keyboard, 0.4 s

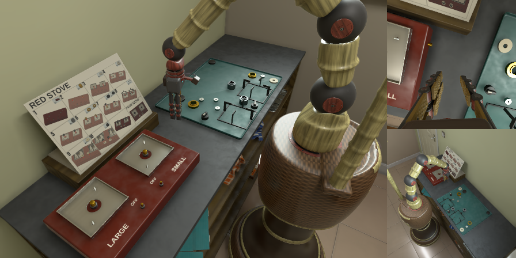R -78 674 854, -1 100 0, 22 1 98, 40. Base. Camera 816, -1 67 74, 100 2 0

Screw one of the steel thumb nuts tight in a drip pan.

> d44 f12 w106 q25 l1
